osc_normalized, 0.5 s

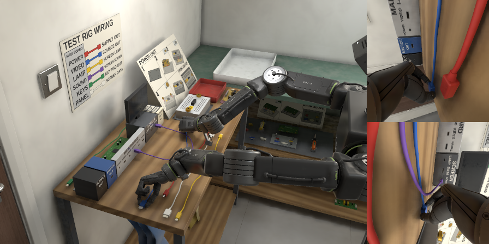R 709 -208 10, 31 -70 -64, 94 35 7, 7, tips 11 25 105, 13 51 106, 6 36 62, -8 34 55, -18 33 50. L 684 257 10, 5 77 -64, -100 0 -7, 8, tips 11 -24 104, 13 -52 106, 5 -37 62, -9 -33 56, -18 -33 50. Base. Camera 263 1007 851, 30 -80 -53, -93 -36 1

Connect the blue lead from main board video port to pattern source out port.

[-0.001, 0.034, 0.193, -0.001, 0.004, 0.100, 1.00, -0.003, 0.007, 0.004, -0.002, -0.003, 0.004, 0.000, 0.001, -0.026, 0.000, 0.000, -0.023, -0.001, -0.001, -0.016, -0.002, -0.018, 0.188, -0.005, 0.002, -0.126, 1.00, 0.001, -0.019, -0.005, 0.004, 0.015, -0.008, 0.000, -0.002, -0.026, 0.000, 0.000, -0.015, 0.004, 0.000, -0.016, 0.000, 0.000, 0.000]
